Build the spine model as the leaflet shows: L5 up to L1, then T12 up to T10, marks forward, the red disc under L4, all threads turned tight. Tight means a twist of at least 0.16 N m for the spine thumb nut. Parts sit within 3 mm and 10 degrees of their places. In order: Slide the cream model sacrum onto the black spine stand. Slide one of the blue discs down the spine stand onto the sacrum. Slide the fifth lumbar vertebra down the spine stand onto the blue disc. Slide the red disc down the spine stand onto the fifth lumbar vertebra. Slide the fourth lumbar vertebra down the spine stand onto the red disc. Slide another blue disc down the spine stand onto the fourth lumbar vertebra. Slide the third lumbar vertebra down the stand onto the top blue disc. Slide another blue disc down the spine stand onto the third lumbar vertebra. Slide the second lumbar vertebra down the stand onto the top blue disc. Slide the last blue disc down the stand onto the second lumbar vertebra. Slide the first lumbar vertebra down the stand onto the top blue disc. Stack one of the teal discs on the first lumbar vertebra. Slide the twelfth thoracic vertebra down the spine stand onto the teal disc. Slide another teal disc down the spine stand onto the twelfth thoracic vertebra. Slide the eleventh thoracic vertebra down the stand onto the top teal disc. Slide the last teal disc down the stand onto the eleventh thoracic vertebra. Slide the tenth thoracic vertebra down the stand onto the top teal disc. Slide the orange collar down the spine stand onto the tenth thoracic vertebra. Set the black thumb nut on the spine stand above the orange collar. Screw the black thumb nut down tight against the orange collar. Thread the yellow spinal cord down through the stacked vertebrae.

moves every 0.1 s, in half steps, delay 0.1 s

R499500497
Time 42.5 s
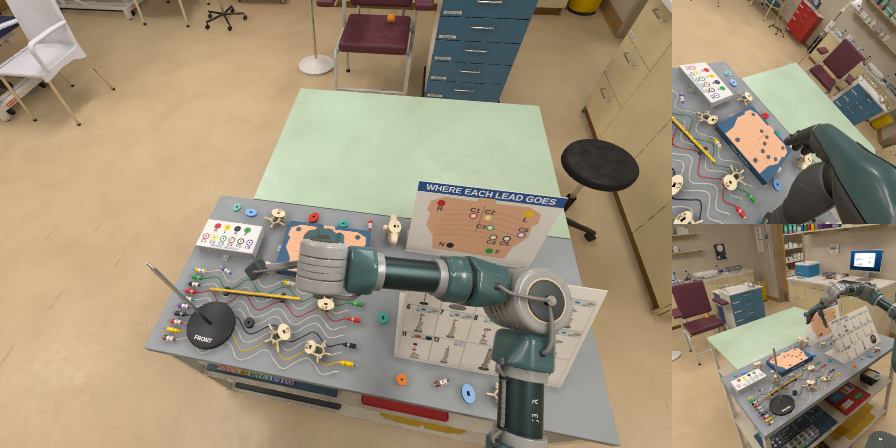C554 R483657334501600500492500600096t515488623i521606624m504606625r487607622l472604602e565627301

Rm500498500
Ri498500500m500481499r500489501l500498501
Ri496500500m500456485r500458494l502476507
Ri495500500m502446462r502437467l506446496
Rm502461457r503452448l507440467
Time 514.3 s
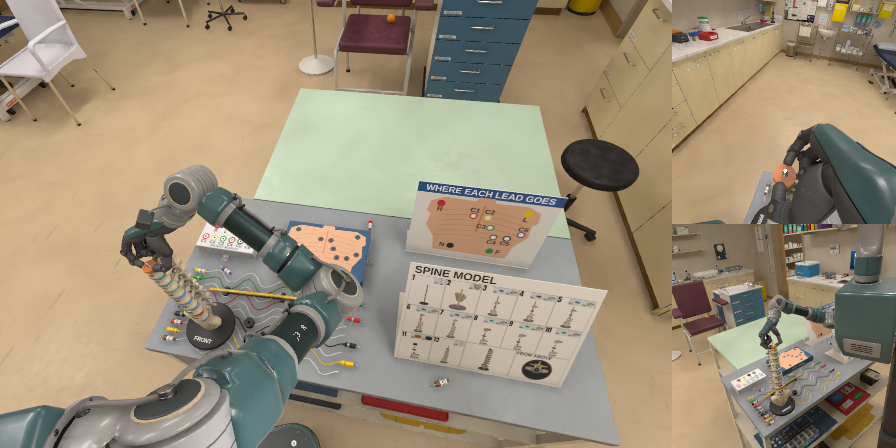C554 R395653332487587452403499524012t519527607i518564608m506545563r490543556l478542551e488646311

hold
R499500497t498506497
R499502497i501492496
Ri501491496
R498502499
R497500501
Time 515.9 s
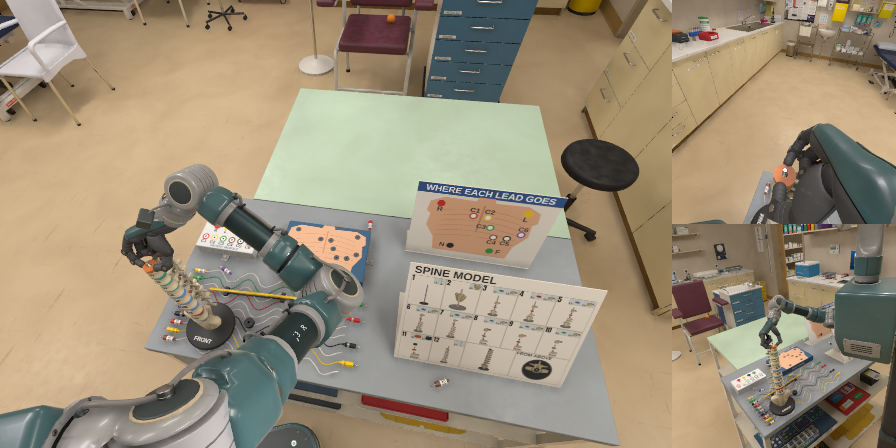C554 R395653332487587452403499524012t518528607i518564608m506545563r490543556l478542551e488646311

hold
R499500497501500498500
R499502497
hold
R498504499
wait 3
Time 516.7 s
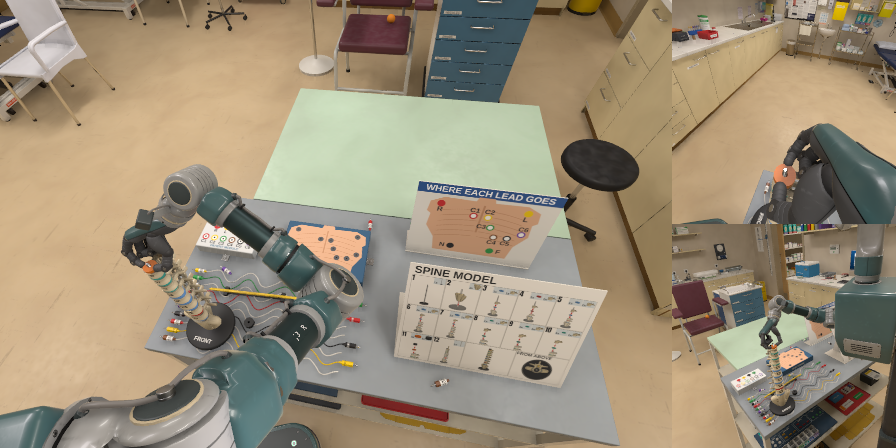C554 R395653332488587452403500524012t518528607i518564608m506545563r490543556l478542551e488645312

R499500497t499503498i501495498
Rt500501500i500499500
R499498497t500499500i500501500
R500496500t500498500i500502500
R500492504t499497500i500502500
R503484514t499497500i499502500
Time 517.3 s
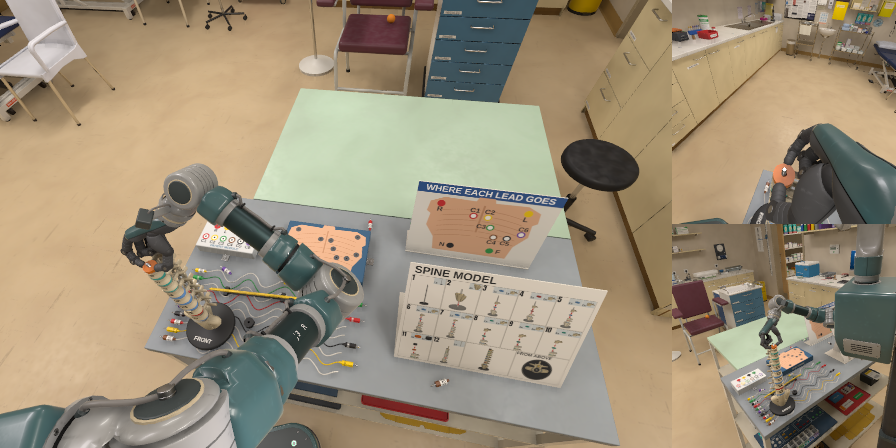C554 R396652332488587452403500524015t519526607i518566609m506545563r490543556l478542551e488645312

R506470528t499495500i499507499m500499504r500499502l501498502
R509460542t499497499i499506499m500499506r500498506l500499503
R511454548m500500506r500500505l501498506
R511454548m500500506r500499503l500500504
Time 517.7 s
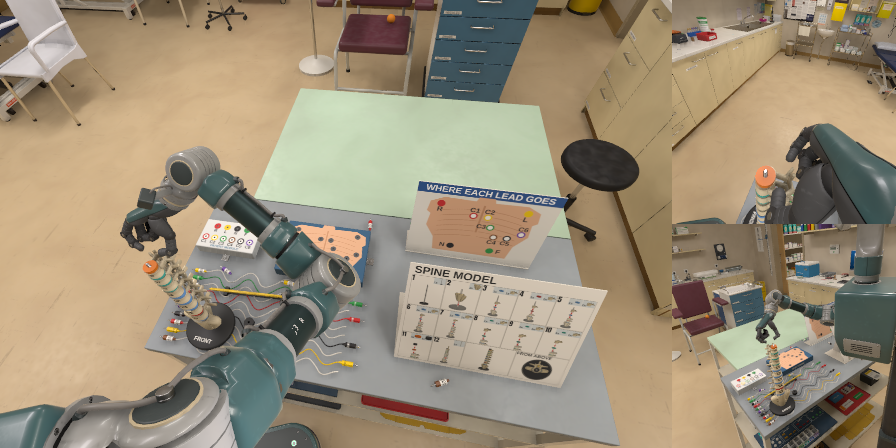C554 R397646339488587452403500524022t517521607i517572608m506544568r490541560l478540554e486642315

R509464536m500500505r500500502l500500502
R504476523500500500500r500500502l500500502
R501488509m500500502r500500502
Rr500500502
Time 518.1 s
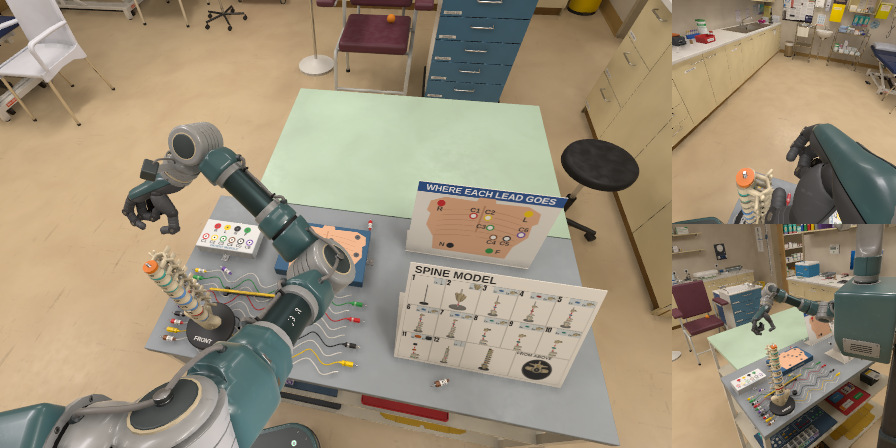C554 R399640347488587452403500525022t517521606i517573608m506544573r490541563l478540558e484637320

Rl501500501
Rr500500502
Rr500499501
Rt500498504i499503506
Rt501490513i498513514
Rt500478517i498525516
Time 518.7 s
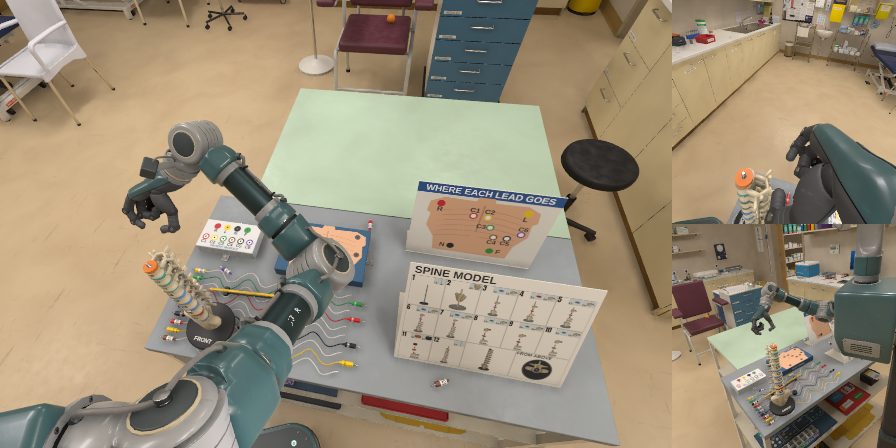C554 R399640347488587452403500525025t517520609i516576612m506544574r490540566l479540559e484636320

Rt499472511i500526508
Rt500479504l500499501
Rt498489499i501506498
Rt498496499i500502499
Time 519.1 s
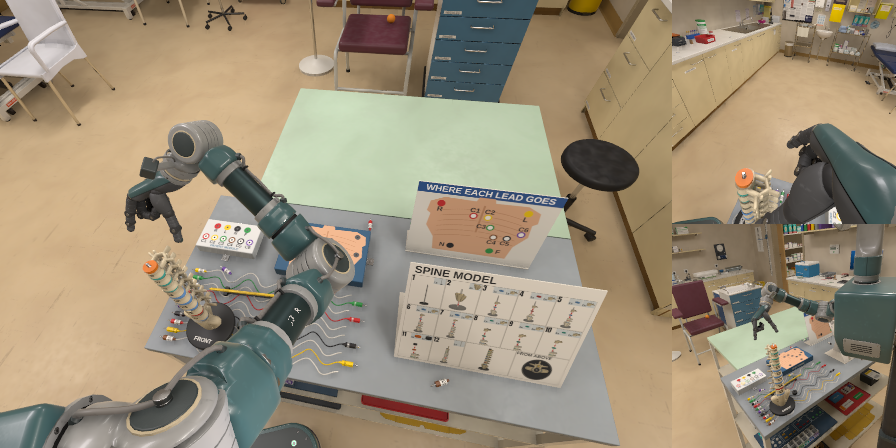C554 R399640347488587452403500525069t517490624i515604624m506544574r490540566l479539560e484636320

Ri500501500
hold
hold
hold
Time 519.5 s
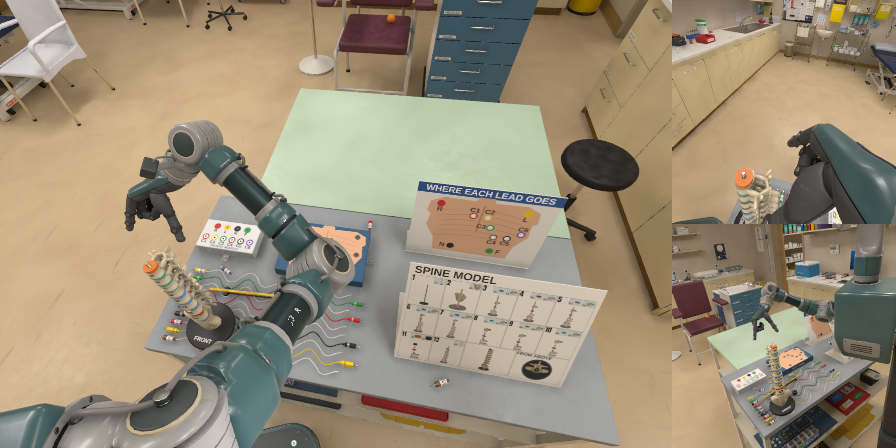C554 R399640347488587452403500525072t515488623i515606624m506544574r490540566l479539560e484636320

R503494503503498499500t500507501i500498501
R508488512507498499500t500513502i500492502
R513488520512500496500t500515501i500489502
R516496524515506495500t500512500i500488501
R521508528517516490500t500510500i500489500
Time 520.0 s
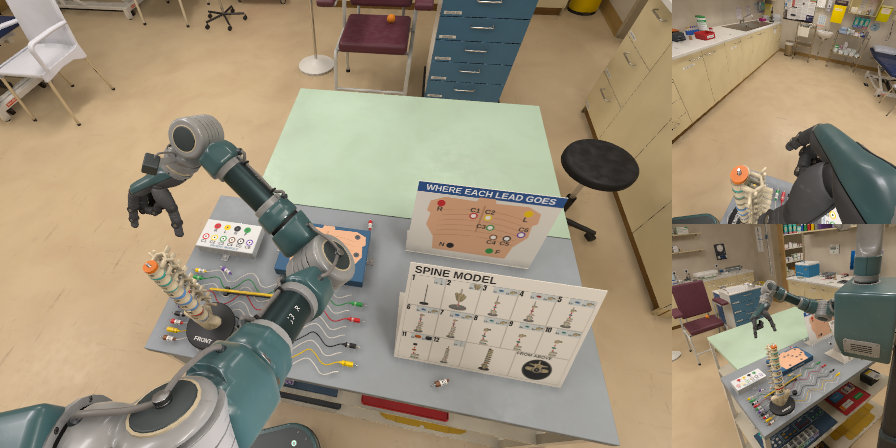C554 R401638350489589455403500524055t515500625i515597626m506544574r490540566l479539560e484635321

R523520529520524487500t500511500i500491500
R528538522521534485500t500513500i500491500
R532558511522542483500t500510500i500490500
R536578495517550483500t500502500i500491500
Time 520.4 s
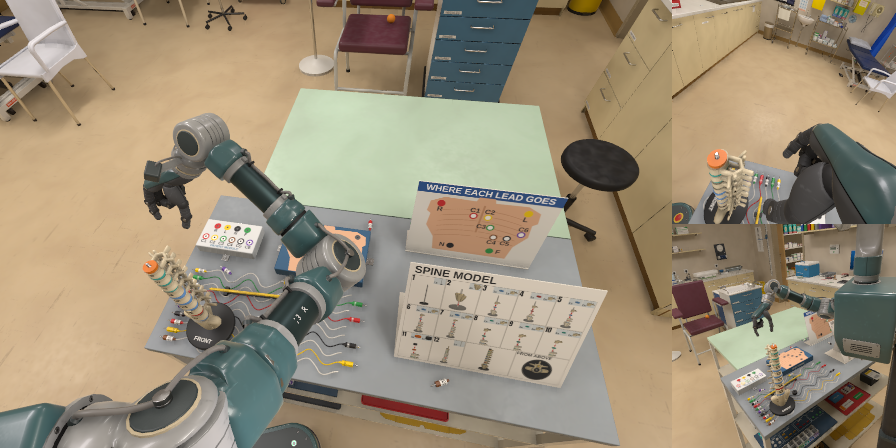C554 R406642356491595469408504539034t515515625i515584626m506544574r490540566l479539560e490634319

R538592481515552484500t500501500i500495500
R539606468512550486500i500497499
R539610462511544489500t501506499i501492499m500500499r500500499l500501499
R536616458510538491500t500501500i500498500m500500501r500500501
